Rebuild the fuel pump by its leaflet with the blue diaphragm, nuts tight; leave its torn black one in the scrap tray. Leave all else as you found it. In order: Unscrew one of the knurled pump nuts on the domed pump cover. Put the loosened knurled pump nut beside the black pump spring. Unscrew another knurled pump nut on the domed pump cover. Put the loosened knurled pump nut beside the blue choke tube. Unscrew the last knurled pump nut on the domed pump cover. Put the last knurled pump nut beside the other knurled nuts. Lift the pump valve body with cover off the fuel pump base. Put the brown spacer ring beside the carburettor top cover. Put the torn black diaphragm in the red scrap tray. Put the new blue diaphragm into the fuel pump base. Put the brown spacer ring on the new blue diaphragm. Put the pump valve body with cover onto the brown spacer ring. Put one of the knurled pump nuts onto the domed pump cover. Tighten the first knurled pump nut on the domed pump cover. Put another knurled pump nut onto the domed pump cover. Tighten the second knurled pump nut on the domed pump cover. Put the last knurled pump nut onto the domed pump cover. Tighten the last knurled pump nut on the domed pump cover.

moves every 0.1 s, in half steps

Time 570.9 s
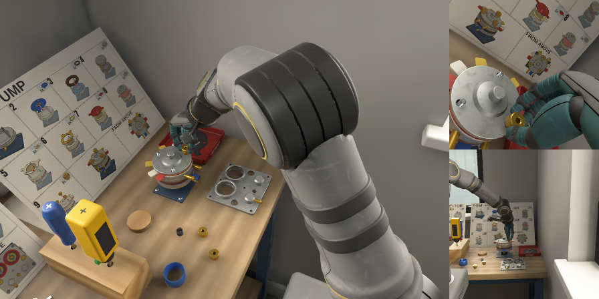C544 R475632392501600498435502576010t512528604i521552605m504550605e514546312

R498500501504632498500
R497496504504632500500t503515495i497490497m501493496
R495490503506632499500
R495490503508632498500
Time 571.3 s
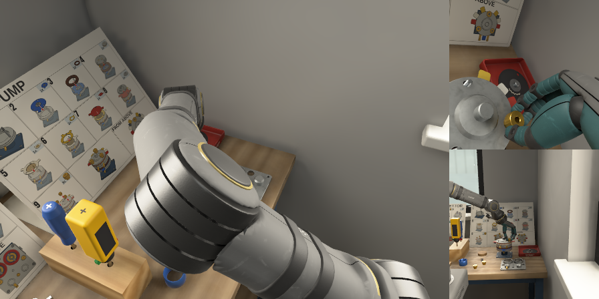C544 R476633392499600497503503600011t513528604i520552605m506549604e493557296

R493492503505632497500
R495492503505632496500
R495494503503634496500
R496496502503634496500
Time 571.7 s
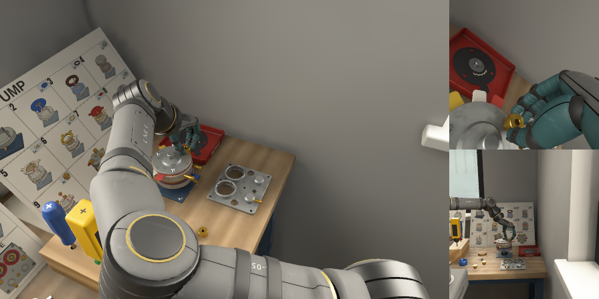C544 R475632392498600499570502572011t510527604i519551605m506551605e480580294

R496498502503634496500t506517494i499492497
R499498503500630496500
R499498503498624496500
R499498503499612498500
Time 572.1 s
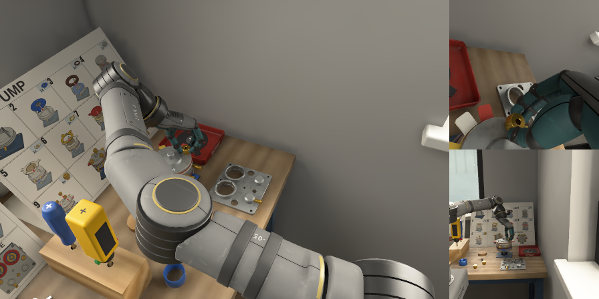C544 R475632392499600500600501508011t510528604i520551605m506552605e482589314

R503498501499578498500
Rt507516494i498491497m499489495
hold
hold
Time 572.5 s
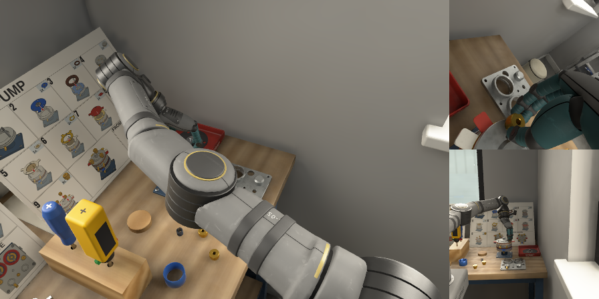C544 R475632393499600501598501482011t511528604i520551605m506552605e490591328

hold
Rt505516495i499492497m499491496
R502498499499496498500t503508498i499496499m500496498
R502498499499490498500t500500499i500501500m501500500
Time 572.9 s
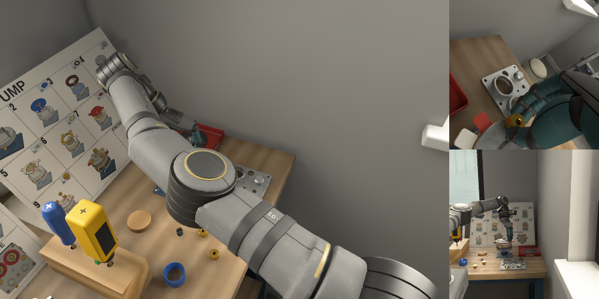C544 R475632393499600501599501483012t511527604i520551605m506552605e490591328

R502498499499476498500t500499500m500501500
R500498500499456498500t500499500i500502500m500502500e461498437
R498498501500422500500t501499500i500502500m500503500
R498496501500388500500t501498500i500503500m500503500
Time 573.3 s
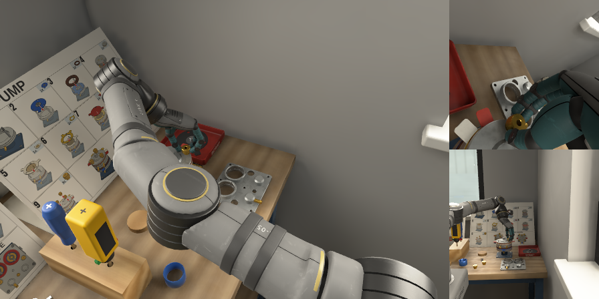C544 R475632393499600500599501510017t511524604i520554605m506555606e485590320

R500494500500364500500m500503500
R504494498501354497500m500501500e474450353
R504498498503350496500
R504498498503350496500
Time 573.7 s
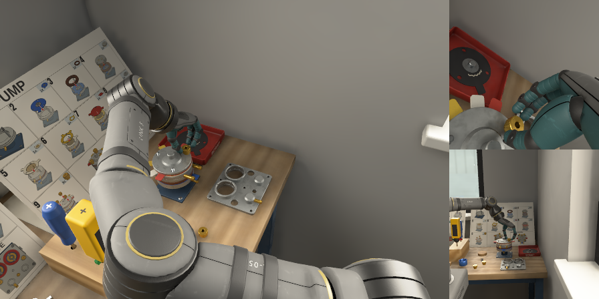C544 R475632393499600499562502579021t512523604i520556605m506556606e479582297

R502500499504350498500
R504504498502352499500t501500500
R504508498500356500500
R501504497500360500500e669354603
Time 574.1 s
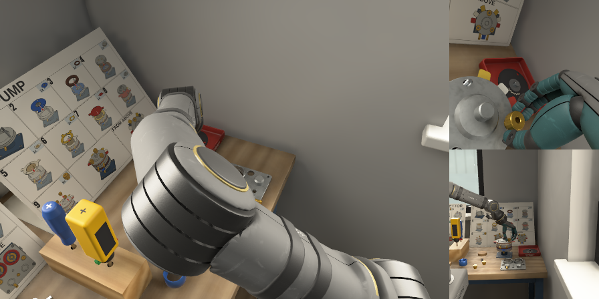C544 R476634392501600497485503599021t512523604i520556605m506556606e492558295

R497494499501360502500
R493486499504358503500i500501500
R492486502503354505500e583492595
R491486504503352507500
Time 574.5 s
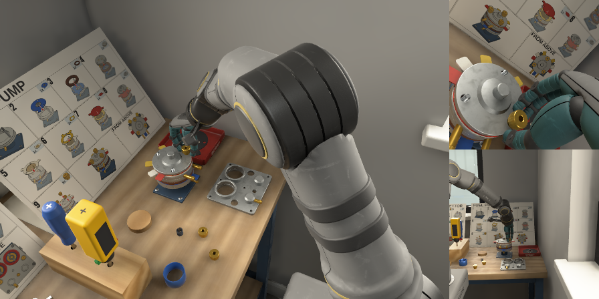C544 R475633392503600499419503559021t513523604i520557605m506556606e514546313

R494490505501350506500
R497494504498348505500
R499496503497348504500
R502498499497350504500
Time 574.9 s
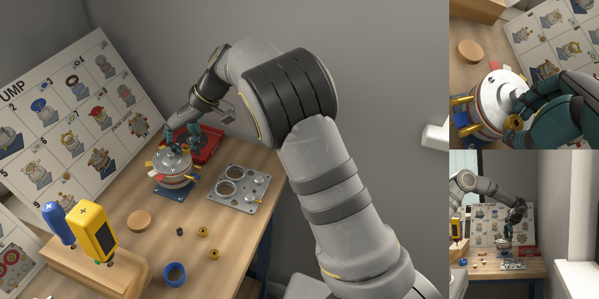C544 R475632393501600501402502480021t513523604i520556605m506556606e516555328

R502498499497384504500
R504500500496428502500
hold
Rm500501500
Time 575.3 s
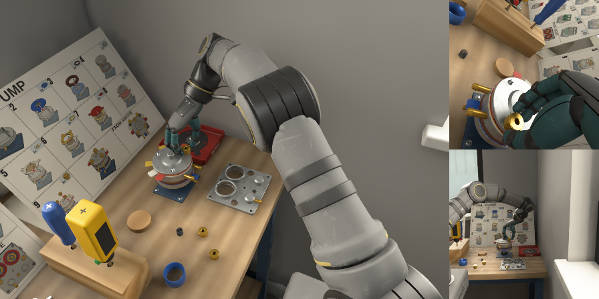C544 R475632393500600500419500442020t513523604i520556605m505555605e515566337

Rm500502500
R499500498
Rt500504500i500497500m500497500
Rt500505500i500496500
Ri500496500m500496501
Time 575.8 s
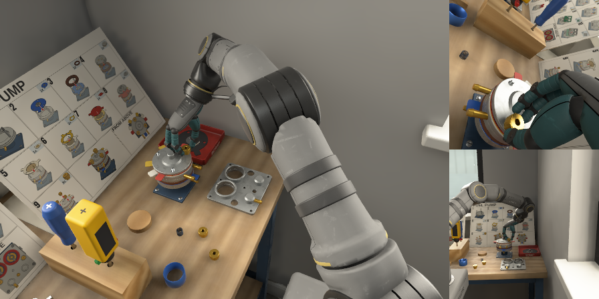C544 R475632392500600500419500442016t513525605i520554605m505553605e515566338

Rt500499500i500496500m500501500
Rt500499500i500495500m500502500
Rt500503499i500499500m500498499
Rt501511497i499497498m500495498
Rt501516496i499495498m500492498
R500500500500510500500t501514496
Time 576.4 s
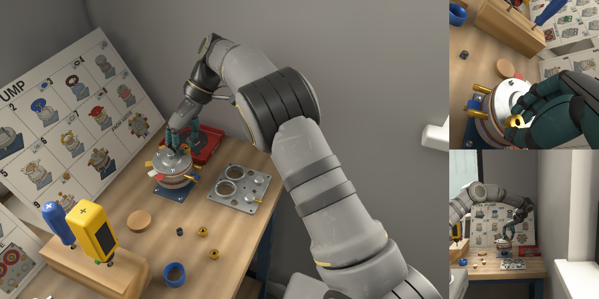C544 R475632392500600500419500442013t513526604i520551605m505552605e515566338

R498500501500536500500
R500500500500554500500e501456464
R500500500500548500500
Rm499493497
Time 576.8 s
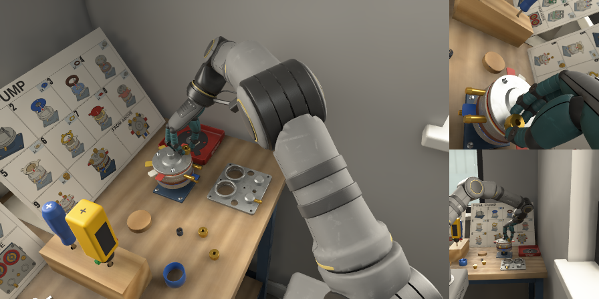C544 R475632392500600500408500461012t512527604i520551605m506552605e515561334

hold
hold
hold
R498500501502528499500t504514496i499494498
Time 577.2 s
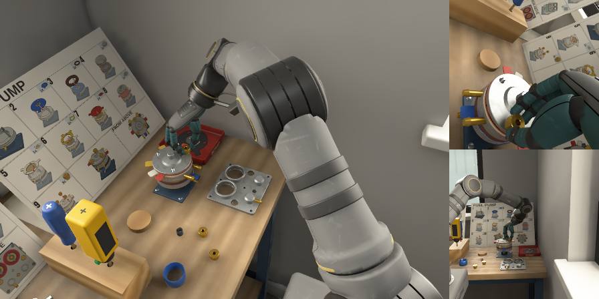C544 R475632392500600500406500465012t511527604i520551605m505551605e515560333

R498498501502558499500t504515495m500492496
R498498501500582500500
R500498500500586500500
R500498500500564500500t503517494i498493497
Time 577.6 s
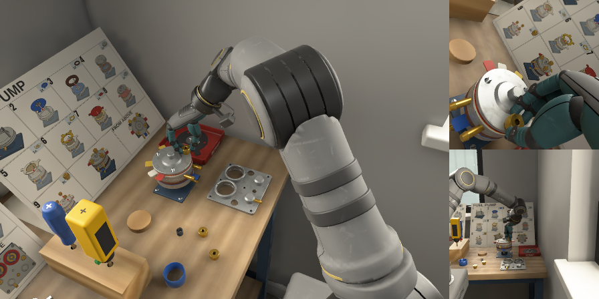C544 R475632392500600500400500506011t512527604i521551605m505551605e516553326

Rm500491496
R500500500500514500500t504517494
hold
Rt505520492i498492497m499490495
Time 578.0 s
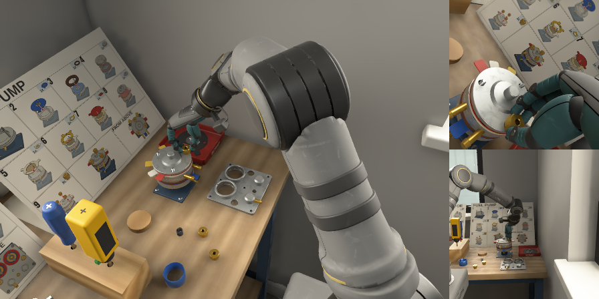C544 R475632392500600500401500516011t511527604i520550605m506551605e517551323

Rt505522492i498491497m499488495
R498498501500516500500
R499498503500544500500
R498498501500570500500t506521491m499488494
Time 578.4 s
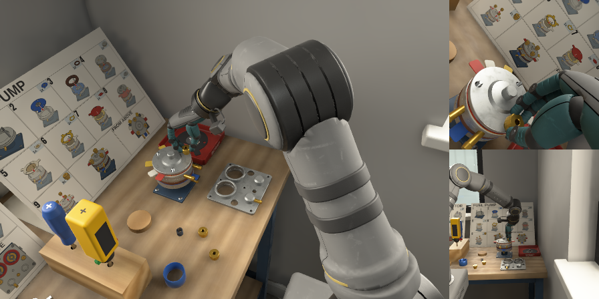C544 R475632392500600500404500528011t511527604i520550605m506551605e517550322

R500498500500586500500
R500498500502576499500
R501498502502550499500
hold
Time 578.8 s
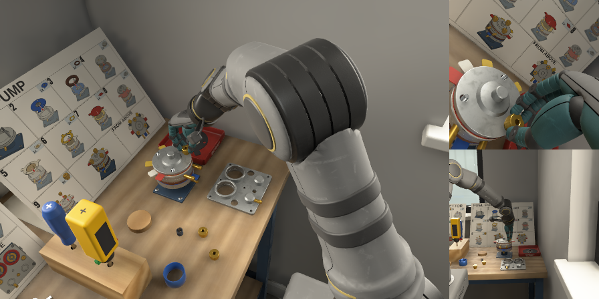C544 R475632392500600500422500562011t512527604i520550605m506551605e517546314

R499498503500508500500
hold
hold
R501498502500528500500
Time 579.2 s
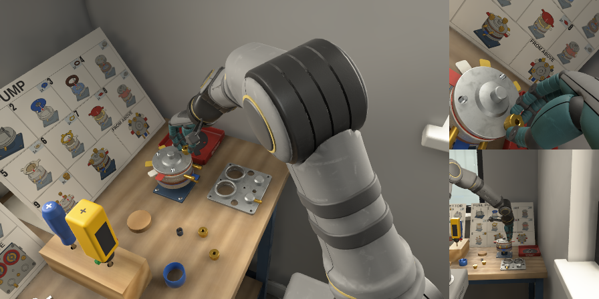C544 R475632392500600500423500564011t512527604i520550605m506551605e516546314

R501500502499558498500
R501500502499582498500e443506441
R501498502502586499500t507522492m498487494
R499496503503564501500
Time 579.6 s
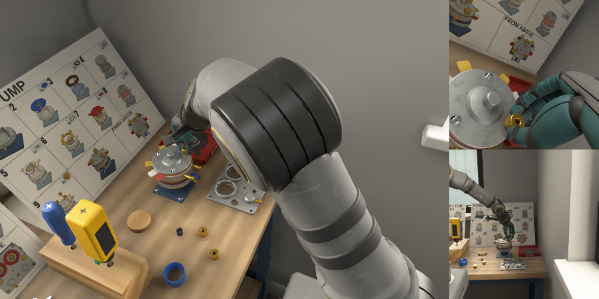C544 R475632392501600499455501589010t511528604i521550605m505551605e510546307

R499496503503538501500
hold
Rt510522491m500489494
hold
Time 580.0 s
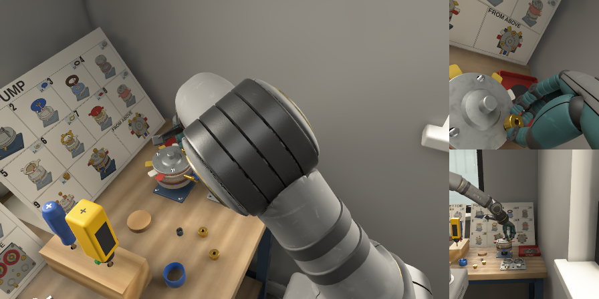C544 R475632392500600500465500594010t510528604i521550605m505550605e505548302

hold
R501500502500528500500
R501498502500558500500
R498498501500582500500
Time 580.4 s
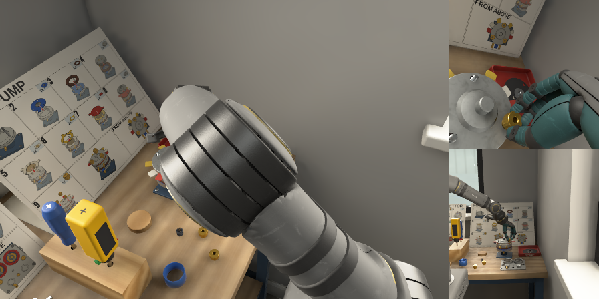C544 R476632392500600499482501598008t511528604i521552605m505546603e500551299

R494496501502586499500t509522491i497489496m500493497
R491496500502564499500
R491496500502538499500
Rt512521491i498488495m500497498
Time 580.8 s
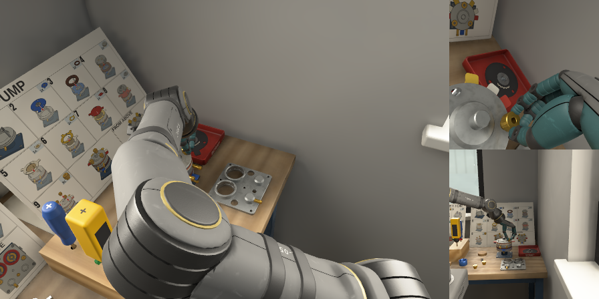C544 R476632392500600500515500599007t509529604i520552605m505545603e487565291

hold
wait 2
Rt507511497i498494498m500498499
Rt500499500i499500500m500500501
Ri500501500m500501500
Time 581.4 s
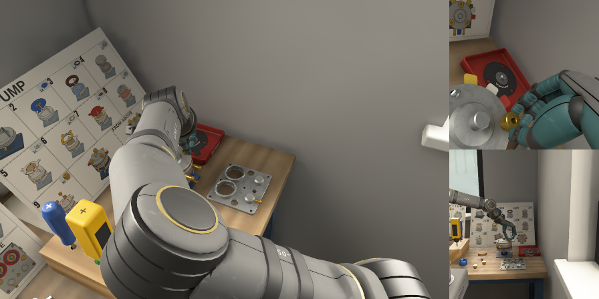C544 R476632392501600500517500599008t508528604i520553605m505545603e486566291

Rt501499500i500501500m500502500
R492500502t501499500i500502500m500503500
R492500502t501498500i500503500m500503500
Rt503493500i500506500m501509501
Rt505493500i500504500m501512502
